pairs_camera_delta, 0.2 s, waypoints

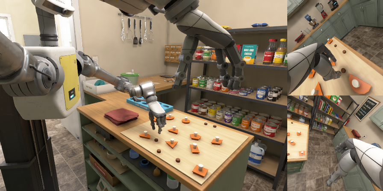R 131 -28 378, -1 96 29, 99 -2 10, 104, tips 9 -10 133, 25 112 135, 7 113 135, -11 113 131. L 69 183 918, 2 97 24, -53 -20 82, 22, tips 14 -24 134, 17 -78 136, 7 -47 80, -11 -44 71. Base. Camera 515, 0 -96 -28

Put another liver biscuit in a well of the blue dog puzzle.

R: position x=+0 y=+0 z=+0 rotation rx=+0.0 ry=+0.0 rz=-0.1 | L: position x=+0 y=+7 z=+1 rotation rx=-0.1 ry=+0.0 rz=-0.1 grip=+1 thumb thumb_x=+0 thumb_y=+1 thumb_z=+0 index index_x=+0 index_y=+0 index_z=+0 middle middle_x=+0 middle_y=+0 middle_z=+0 ring ring_x=+0 ring_y=+0 ring_z=-1 | base forward=+0 left=+0 turn_left=+0.0
